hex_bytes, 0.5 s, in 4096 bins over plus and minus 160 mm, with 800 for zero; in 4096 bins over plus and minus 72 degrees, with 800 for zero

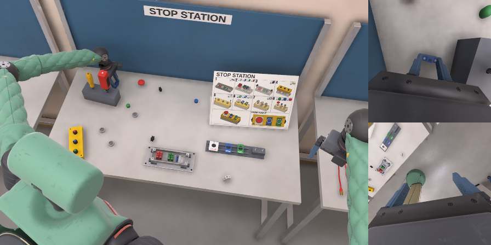R 440 874 425, 0 100 0, 80 0 -59, 110. L -370 1498 1239, 24 97 -10, -38 0 -92, 35. Base. Camera 1525, 1 84 54, 100 -2 0

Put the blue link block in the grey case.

7F97FD7FC8008008000008FC80664F7EF7FF844C66800800800
